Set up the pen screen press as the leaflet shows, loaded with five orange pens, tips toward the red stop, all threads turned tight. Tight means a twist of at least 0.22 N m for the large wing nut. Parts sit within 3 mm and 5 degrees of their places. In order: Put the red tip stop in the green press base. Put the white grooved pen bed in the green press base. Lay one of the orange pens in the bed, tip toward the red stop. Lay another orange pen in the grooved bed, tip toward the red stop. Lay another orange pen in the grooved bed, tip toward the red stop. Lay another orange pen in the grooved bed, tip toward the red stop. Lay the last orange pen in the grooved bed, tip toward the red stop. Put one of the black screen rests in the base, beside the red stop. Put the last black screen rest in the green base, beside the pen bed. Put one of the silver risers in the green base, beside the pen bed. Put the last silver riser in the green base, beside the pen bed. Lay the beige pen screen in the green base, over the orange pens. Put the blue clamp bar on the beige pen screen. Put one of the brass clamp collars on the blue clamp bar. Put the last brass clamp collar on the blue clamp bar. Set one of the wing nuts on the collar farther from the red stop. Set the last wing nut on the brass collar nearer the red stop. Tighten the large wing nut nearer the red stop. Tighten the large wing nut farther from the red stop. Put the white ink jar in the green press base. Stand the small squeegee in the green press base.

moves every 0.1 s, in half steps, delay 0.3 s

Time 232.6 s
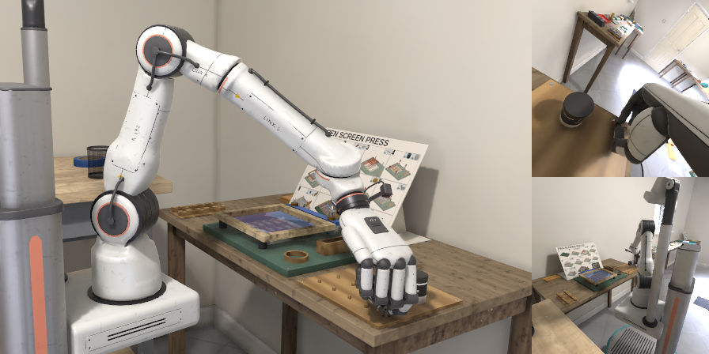C511 R557609495501600497546497411000t524551656i526581658m509562605r486557594l469556584e449493543

Rm500500495r500500496l501501496
Rm500500496r500500496l500501497
Ri500497499m500500496r500500496l500501497
Rm500500496r500501496l500501497
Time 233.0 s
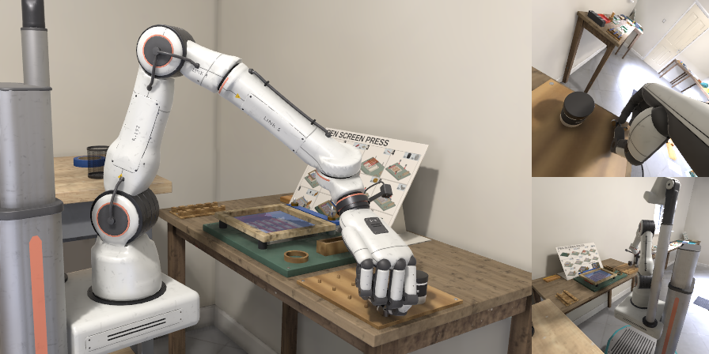C511 R557609496501600497546497411000t524550654i526581657m509562600r486557590l470557581e449493543

hold
Rm500501497r499501497l500500498
hold
R498500502r499502498
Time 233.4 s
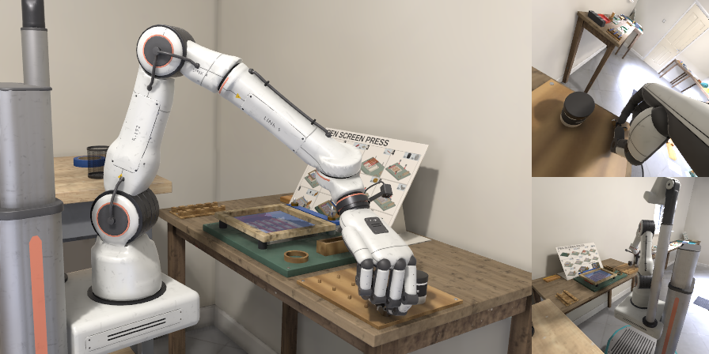C511 R557609496501600497546497411000t524550654i526581657m509562595r486558585l470558577e450493543

hold
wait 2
R498494500
R498486500
R498480506
